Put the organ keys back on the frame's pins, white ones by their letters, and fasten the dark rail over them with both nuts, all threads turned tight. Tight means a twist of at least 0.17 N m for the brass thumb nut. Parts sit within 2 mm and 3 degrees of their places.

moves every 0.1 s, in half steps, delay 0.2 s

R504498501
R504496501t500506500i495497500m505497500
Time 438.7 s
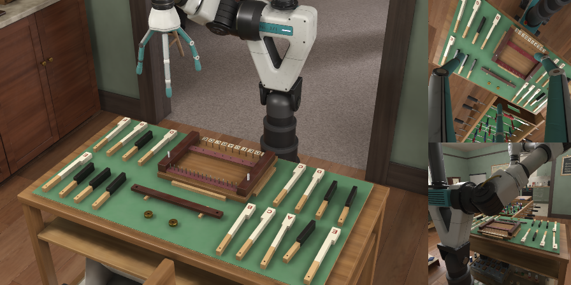C534 R464689613500600500590500456175t500404700i583548700m417548700e430633693

R504492501t500512500i490494500m510494500
R503490500t500512500i490494500m510494500
Rt500511500i491495500m509495500
Rt500511500i490495500m510495500
Rt500511500i491495500m509495500
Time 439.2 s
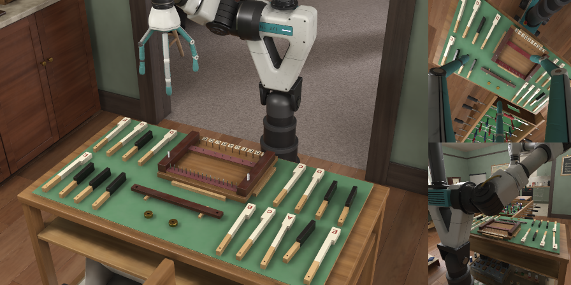C534 R464689613500600500590500456156t500416700i573542700m427542700e430633693

Rt500511500i491495500m509495500
Rt500511500i491494500m509494500
Rt500511500i491494500m509494500
Rt500511500i490494500m510494500
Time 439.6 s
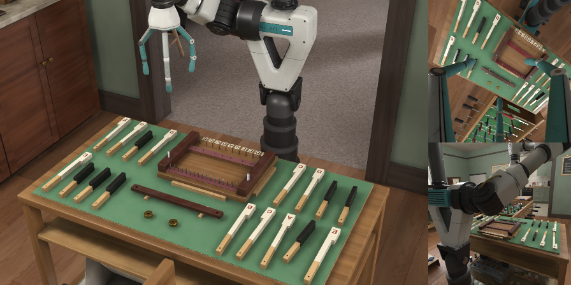C534 R464688613500600500590500456129t500430700i562536700m438536700e430633693

Rt500511500i490495500m510495500
R506496503t500511500i490495500m510495500
Rt500512500i490494500m510494500
Rt500512500i490494500m510494500
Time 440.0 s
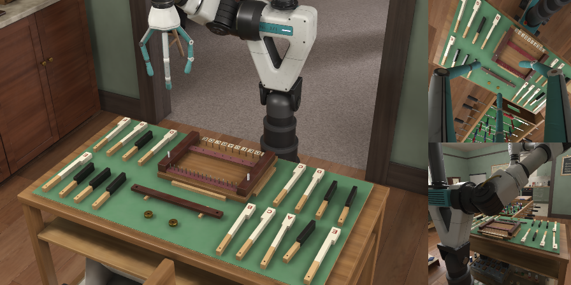C534 R464688613500600500590500456099t500445700i549528700m451528700e430633693

R506496503t500512500i490494500m510494500
Rt500512500i489494500m511494500
Rt500506500i489494500m511494500
Rt500506500i495497500m505497500
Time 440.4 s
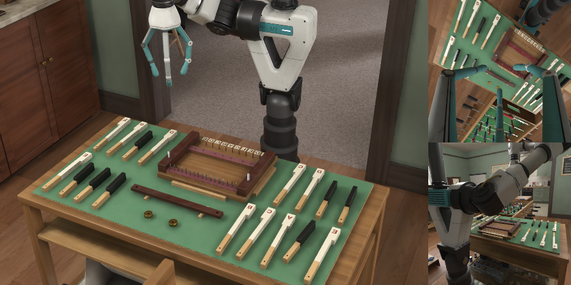C534 R465688613500600500590500456068t500461700i536521700m464521700e430633693

Rt500502499
R503496500t500512497i487493496m513492496
R504484501t500505499i493496498m507496498e484518490
R504466504t500512498i485491496m515491496e477524480
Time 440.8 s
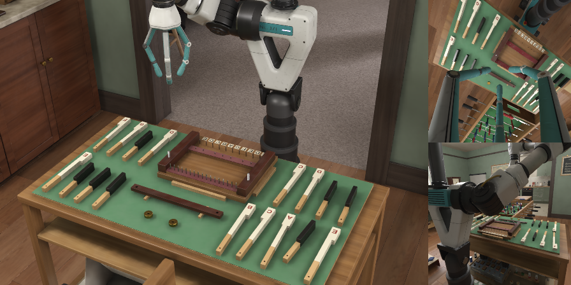C534 R465688613500600500590500456049t500470700i527516700m473516700e430633693

R503452503t500494502i506503502m494504502e473526473
R503450503e477524469
R503460500e480530466
Re484538468
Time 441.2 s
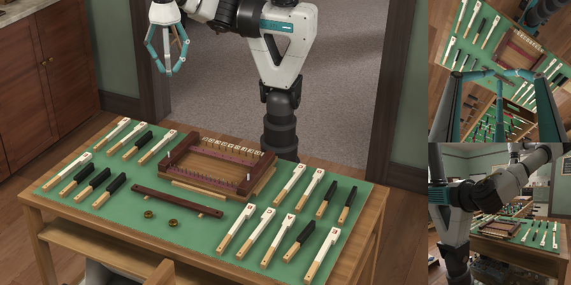C534 R465684613500600500590500456024t500480698i515509697m485509697e428635691

R501490499
hold
hold
hold
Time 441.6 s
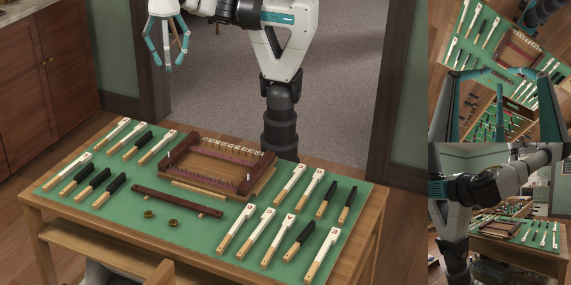C534 R465680613501600500590499456043t500472700i524514699m476514699e426639686

hold
hold
B500501502
B498506511
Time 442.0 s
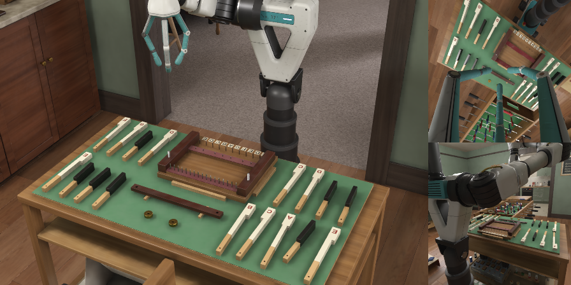C534 R465680613500600500590500456043t500472700i524514699m476514699e426640686

B495514525
B492523540
B490530554
B488535564
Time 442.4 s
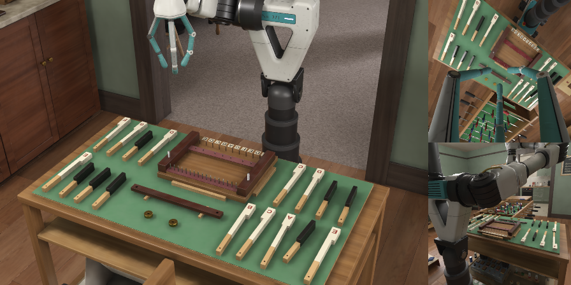C534 R472680609501600500592499460043t500472700i524514699m476514699e429640681

B487538570
B486540574
B485539574
B486537570
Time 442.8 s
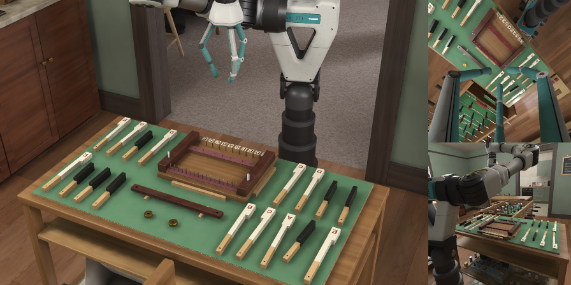C534 R510680593500600500598500479043t500472700i524514699m476514699e452639657

R496498505 B488533563
B490528553
B492521540
B495514526
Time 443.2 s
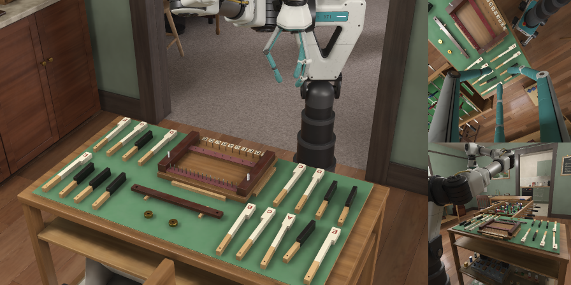C534 R550680586500600500600500498043t500472700i524514699m476514699e480640637

hold
hold
hold
hold
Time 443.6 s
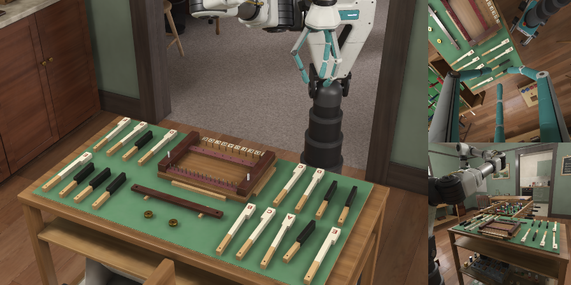C534 R563680585500600500600500504043t500472700i524514699m476514699e492640630

hold
hold
hold
hold
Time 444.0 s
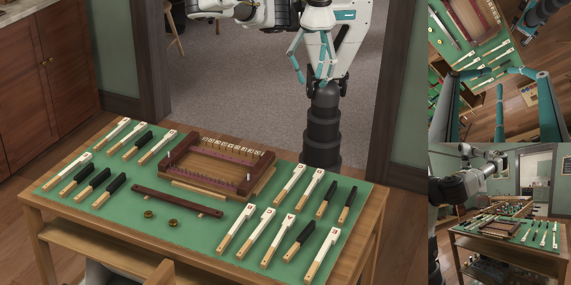C534 R560680585501600500600499504043t500472700i524514699m476514699e492640630

hold
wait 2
R503498503500498500500
R506500505501496498500
R510504505503492495500
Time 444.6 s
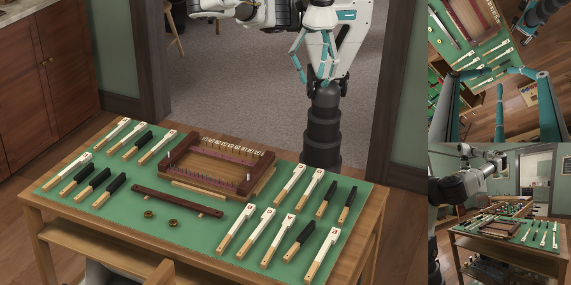C534 R561680585500600500600500504043t500472700i524514699m476514699e492640630

R512508507501486491500
R517512509503480489500
R520514511504476484500e482520503
R525516513504470480500e480522504
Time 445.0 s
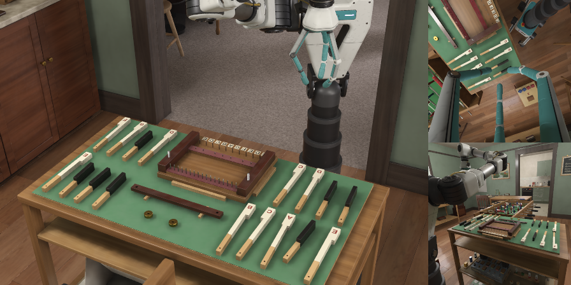C534 R563681586503600501600497509043t500472700i524514699m476514699e492641630

R530518516505466475500e478526505
R535518519504460472500e476532503
R538518522503456468500e474538504
R542516523502452464500e472542504
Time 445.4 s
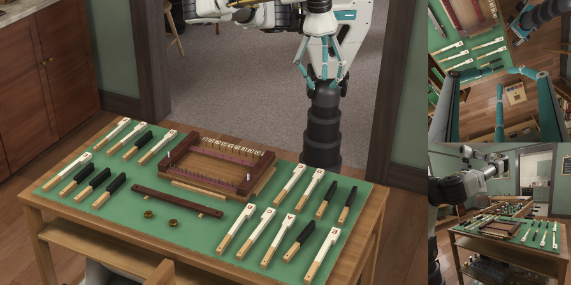C534 R567683588513599505596486525043t500472700i524514699m476514699e490644630

R545514524500450458500e469544507
R547512525499448454500e467550508
R548508527495448449500e466552511
R549502529492448446500e464554513
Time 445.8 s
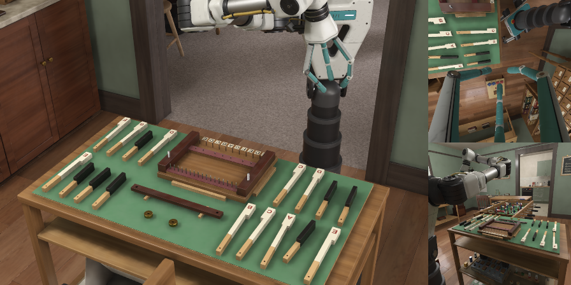C534 R574686591530595511582468548043t500472700i524514699m476514699e486649631

R548496527488448441500e460556519
R547488525483450436500e460560521
R545482524480452433500e458558526
R542474521474456428500e456564528
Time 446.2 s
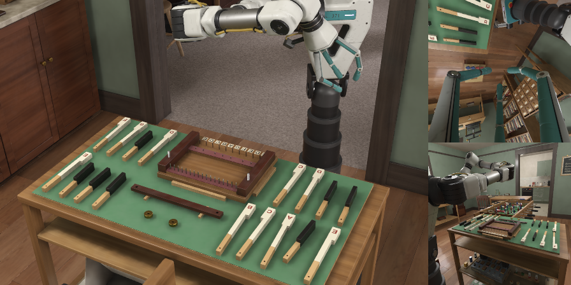C534 R583686596551584519554451569043t500472700i524514699m476514699e481657632

R539462517471462425500e456560534
R535450512467470420500e455562537
R530438503466480416500e456564541
R525420494469492411500e454566548
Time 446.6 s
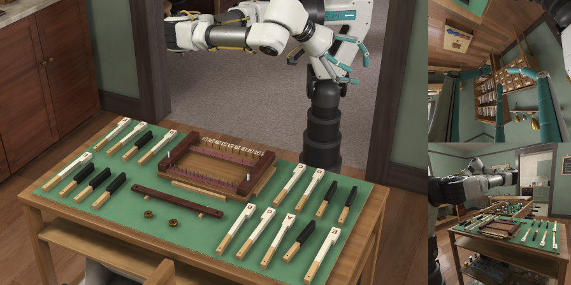C534 R591681599574563524516449584044t500472700i524514699m476514699e475665636

R517400480478506406500e460564546
R508388466493520408500e462558547
R499386450512528417500e467550543
R491394436532534426500e474542537
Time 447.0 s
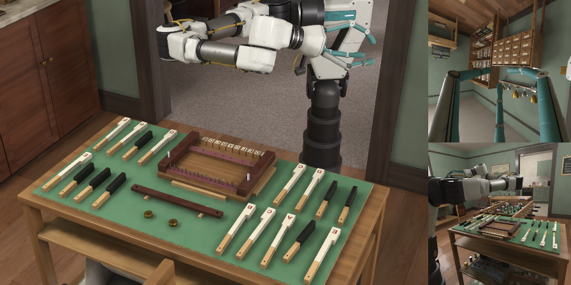C534 R596666597594526521490461592044t500472700i524514699m476514699e469674642

R482410422551534434500e483538526
R477432411566532442500e486534523
R475460403579530451500e486532523
R475492399587526457500e491528517
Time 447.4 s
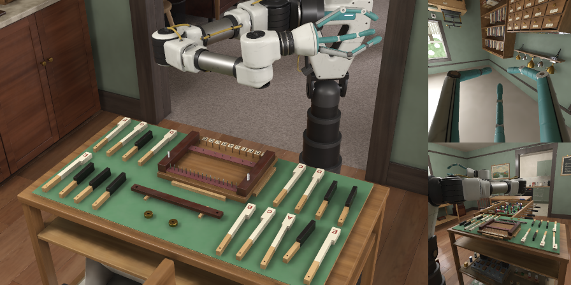C534 R594647586599485505488451587044t500472700i524514699m476514699e465681647

R478522400593522463500e491526517
R483548409597516468500e489524520
R490568426598510472500e489520520
R497582442601504473500e489516520
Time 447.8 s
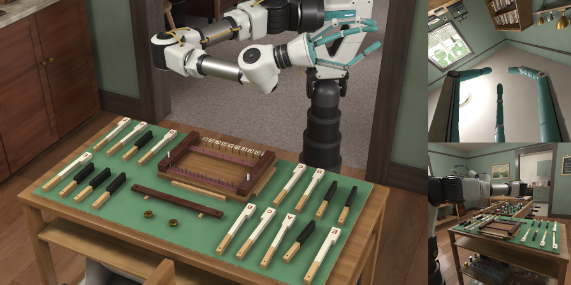C534 R590644569592466481483421559044t500472700i524514699m476514699e464685649

R507592462602498477500e491512517
R521604479604494483500e492508515
R541624498605492495500e493496511
R562646517599490516500e499482498
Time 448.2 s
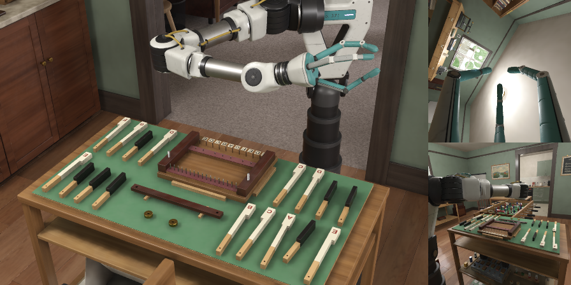C534 R588657558587469462471405511044t500472700i524514699m476514699e463688651

R572664537585488539500e503468489
R565668549564486560500e509462481
R547666557545486572500e512456478
R525656561530484579500e512454478
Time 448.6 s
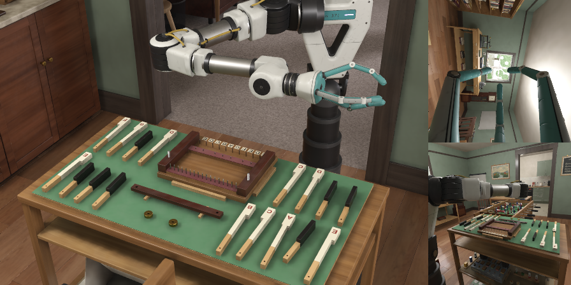C534 R596681559590497457479410462044t500472700i524514699m476514699e463687651

R500646561523482581500e514454477
R476634558519482582500e513458479
R456620555516480581500e516456478
R442606555515480577500e512458484
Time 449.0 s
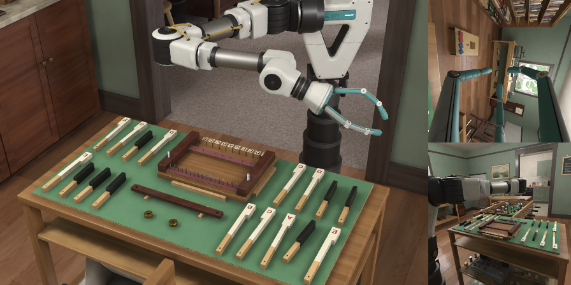C534 R599709568586540467518417447044t500472700i524514699m476514699e464680648

R430594553514482573500e512456486
R419580550513482571500e514458485
R414564547512484567500e513458488
R411550544511484564500e514462490
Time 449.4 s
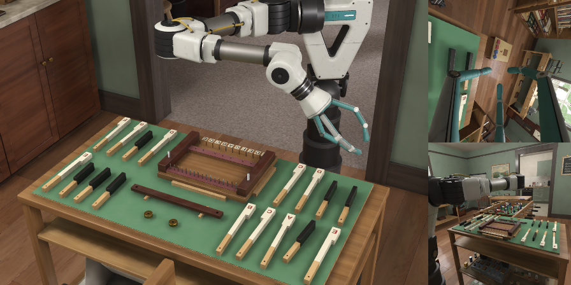C534 R589728577566573480553436445044t500472700i524514699m476514699e467674645

R410538542512486559500e510464493
R412530540511486555500
R414520535511488551500
R420512533510490547500e509472495
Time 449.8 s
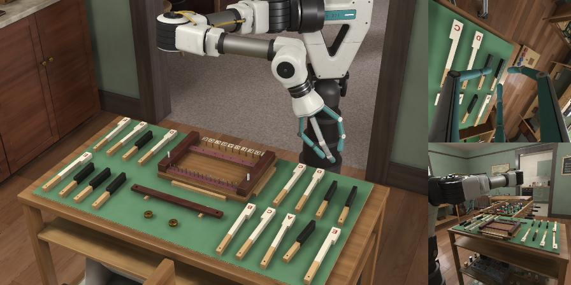C534 R573738584540591489575461447044t500472700i524514699m476514699e468668643

R427504529508492541500e508472498
R434498524507492538500e508474498
R444494521507492531500e508478498
R451494519506494527500
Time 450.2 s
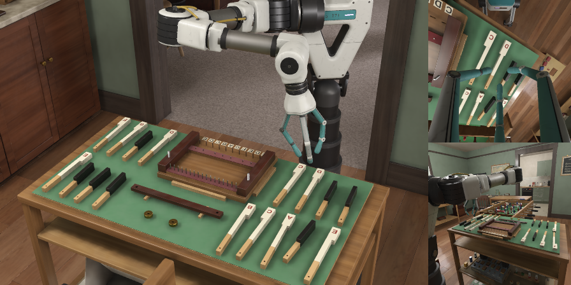C534 R559741589517598495585483450044t500472700i524514699m476514699e470664642

R460494514506496521500
R470494511505496515500
R481494508504498511500
R491496505
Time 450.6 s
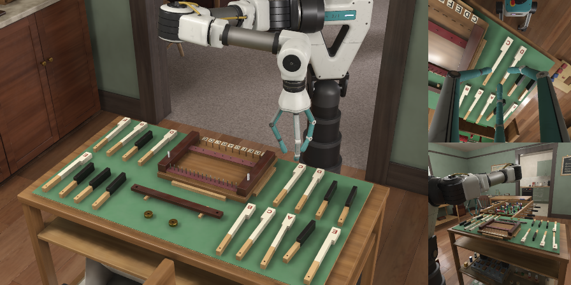C534 R550740592504600499588496452044t500472700i524514699m476514699e471660642

hold
hold
hold
hold
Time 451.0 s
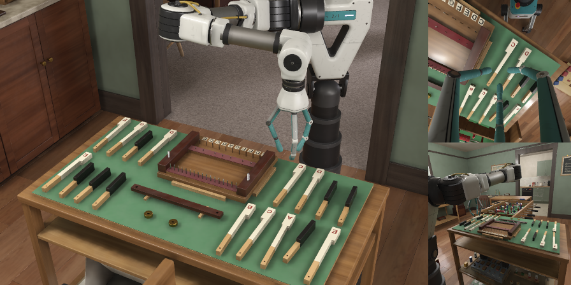C534 R548740593500600500588500453044t500472700i524514699m476514699e471660642

R514500504
R523508506500502500500
R526536504501502502500
R522566504501504504500
R516586504501504504500e512532478
R509590503501504504500e509536481
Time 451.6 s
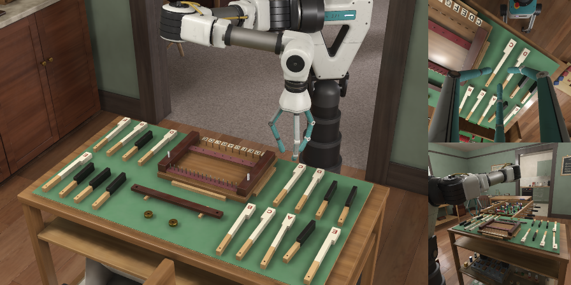C534 R550741593500600501588500452044t500472700i524514699m476514699e473660640

R505580503501504502500e508532485
R503564503e503528491
R503544503
R503526503
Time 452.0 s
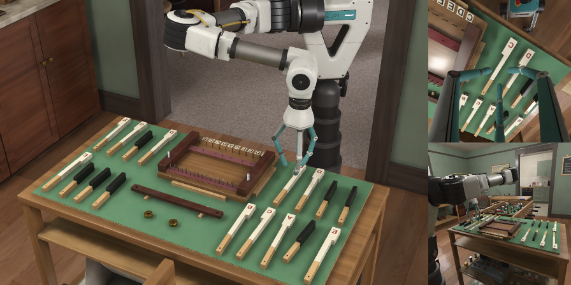C534 R552755593498600502587503451044t500472700i524514699m476514699e475665636

hold
R501504502
hold
hold
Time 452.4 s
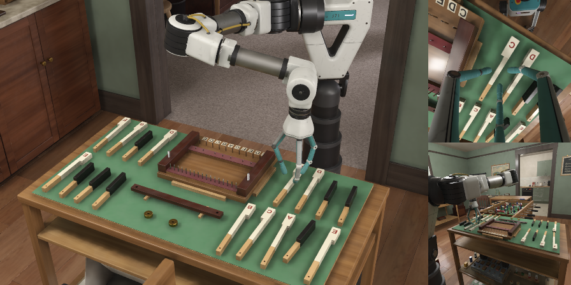C534 R552761593498600502587503450044t500472700i524514699m476514699e476667635

hold
R502498501
R502502501
R502508501498502499500
R503512503497502497500
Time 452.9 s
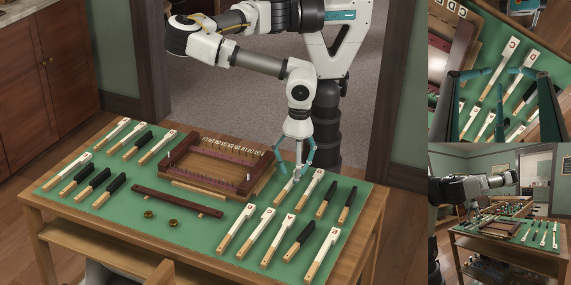C534 R552761593498600502587503450044t500472700i524514699m476514699e475667635

R503512503
R503512503497500497500
R502514501
R501514502
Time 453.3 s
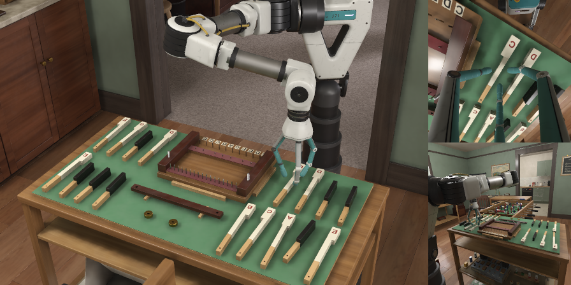C534 R552763593499600500586501449044t500472700i524514699m476514699e475668635

R501514502
R501514502
R502512501
R502510501
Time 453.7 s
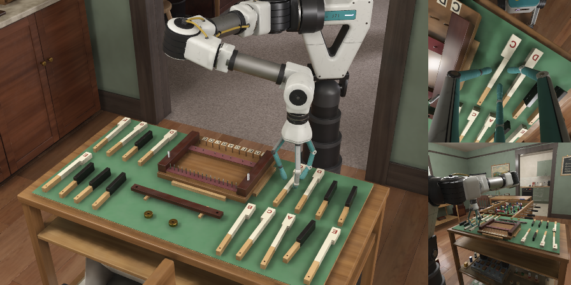C534 R552766593500600500586500449044t500472700i524514699m476514699e474670636

R502506501
R503504503
R503504503
R503504503
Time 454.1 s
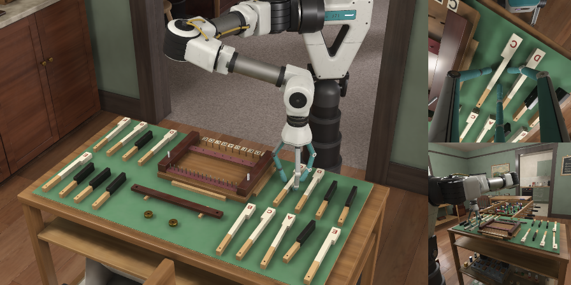C534 R552767593500600500586500449044t500472700i524514699m476514699e475671635

R502504501
R501504502
R501504502
R502498501
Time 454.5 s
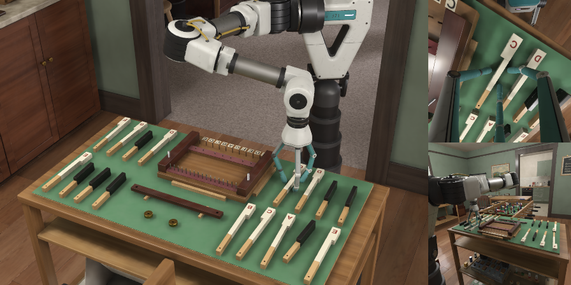C534 R552768593500600500586500449044t500471700i524514699m476514699e475671635

hold
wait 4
Rt500501499
R502498501503500503500t500507500i495497500m505497500
R502498501504500505500t500512500i490495500m510494500
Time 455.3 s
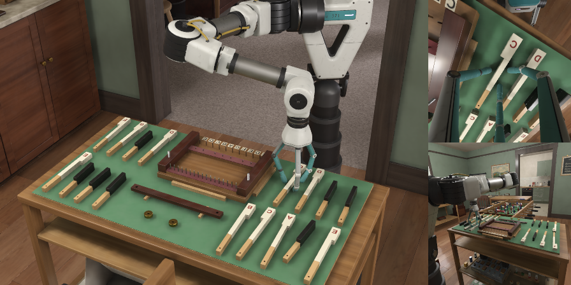C534 R552768593500600500586500449044t500471700i524514699m476514699e475671635

Rt500511500i490494500m510494500
Rt500511500i490494500m510494500
Rt500505500i496498500m504498500
Rt500499500i501500500m504497500
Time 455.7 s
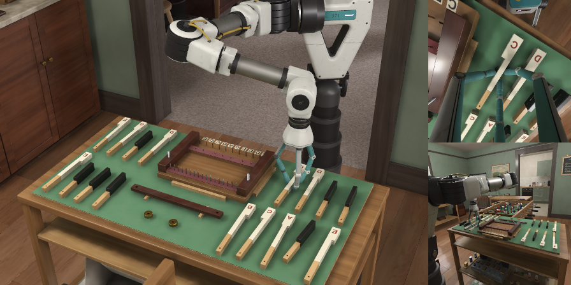C534 R552768593498600501586503449021t500484699i515508699m485509699e476671634

Rt500504499i497497499m503497499
Rt500511496i489493496m510493496
Rt500517494i482489493m516490493
Rt500517494i484489493m517488492
R502494501t500517494i491488495m510488495
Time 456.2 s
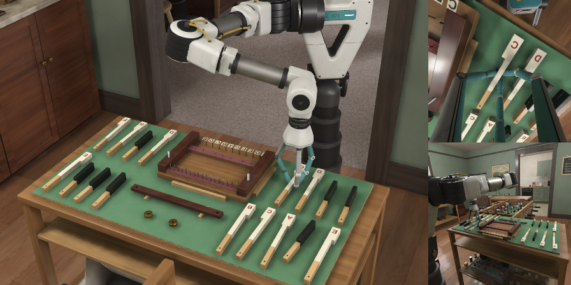C534 R552768593498600501586503449013t500486700i510507699m490507699e476671634

R502476501t500516494i492488495m508488495
R501452502i492487495m508487495
R494422506
R482400510499498502500i493487495m507486495
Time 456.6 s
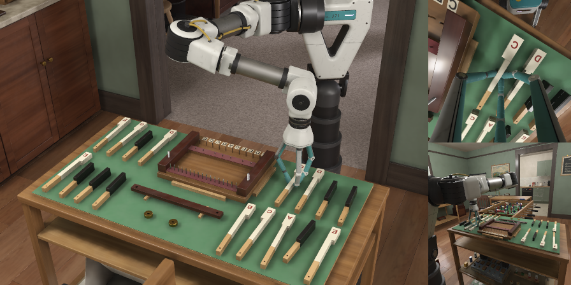C534 R552768593498600502586503449007t500487699i505507697m495507697e476671634

R455396518
R427406529499496502500e442474576
R398434537i494487496m506487496e426492600
R384462544498498501500e422512614
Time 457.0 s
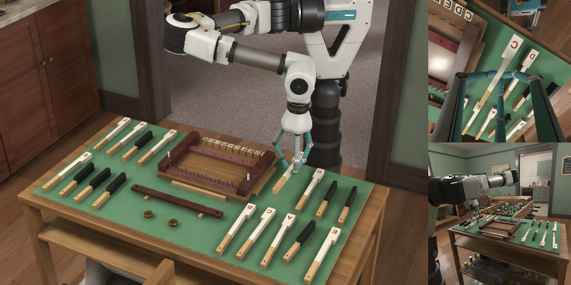C534 R550755594497600501587503450007t500486699i505506697m495506697e473666638

R384486544499498502500e424528615
R397502538t500518494i495487496m505486496e439532602
R425518529499498502500e458530576
R453530518e473526550
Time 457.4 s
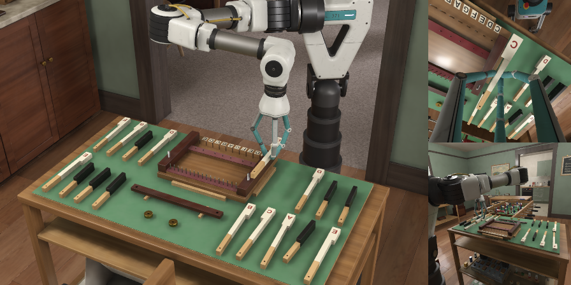C534 R533747599497600499587502451007t500486699i505505697m495506697e462666654

R478528511i496487496m504486496e489516524
R494520506
Ri497486496m503486496
hold
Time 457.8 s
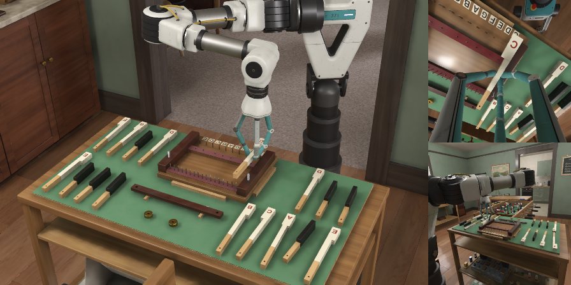C534 R523751603496600499588503452007t500486699i506505697m495505697e457670663

R502500501
hold
hold
hold
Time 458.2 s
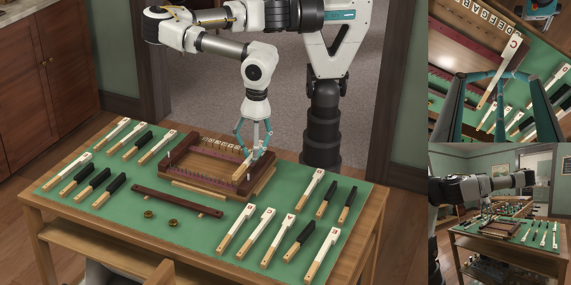C534 R523752603496600499588503452007t500485700i506505697m495505697e457670663

hold
R502502501501500502500
R504506499503502503500t500519493i498487497
R506510498504502505500
R506512498
R504512501
R503514503
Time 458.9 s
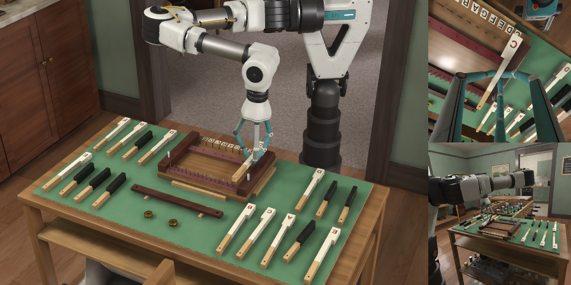C534 R523753603495600500587504451007t500485699i506505697m495505697e457670661

R501512504
R502510501
R502506501500502500500
hold
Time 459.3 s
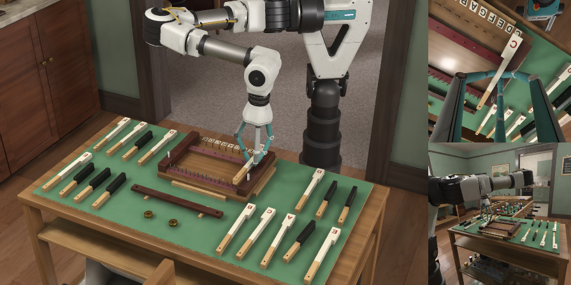C534 R523756602494600501587506451007t500485699i506505697m495505697e458670660

R502500501
hold
hold
R502498501
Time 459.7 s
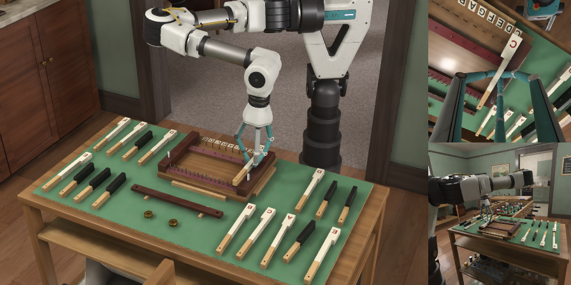C534 R523756602494600501587506450007t500485699i506505697m495505697e458671660

hold
Rt500520492m502487497
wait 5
Rt500517494i497493498m504492497
Rt500506498i499496499m501496499
Rt500499500i501500500m499500500
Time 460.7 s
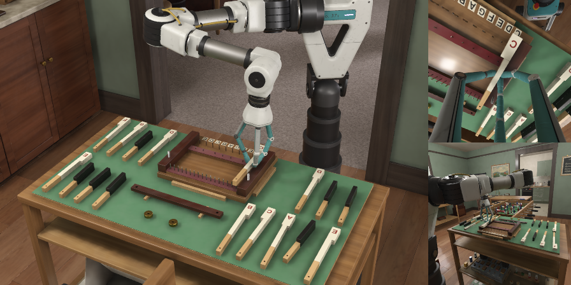C534 R523756602494600501587506450007t500485699i506505697m495505697e458671660

Rt500499500i501500500m499500500
Rt500499500i502501500m498501500
Rt500499499i503501500m497501500
Rt500496500i507503501m493503501
